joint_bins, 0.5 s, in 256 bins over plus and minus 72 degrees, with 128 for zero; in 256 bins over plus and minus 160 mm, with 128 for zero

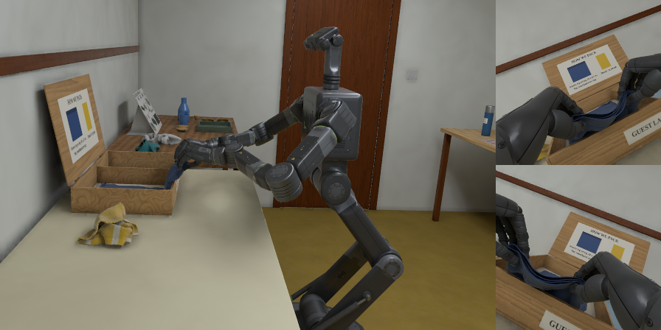R joints 47 40 -67 107 -20 -40 92, 572 -73 969, 63 38 -68, 72 6 69, 0, tips 17 39 125, 22 54 127, 2 49 126, -12 47 122, -27 49 109. L joints 48 39 -67 113 -14 -48 87, 548 55 981, 60 -37 -71, -75 6 -66, 1, tips 14 -35 125, 22 -51 126, 3 -51 127, -13 -47 122, -28 -49 109. Torso joints 325. Base. Camera 448 1896 1447, -8 -97 -24, -100 7 5

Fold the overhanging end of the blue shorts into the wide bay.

149 128 120 128 174 114 115 0 128 128 128 128 128 128 128 128 128 128 128 128 128 128 128 147 124 125 122 169 113 115 0 128 127 128 128 128 128 128 128 128 128 128 128 128 128 128 128 128 128 128
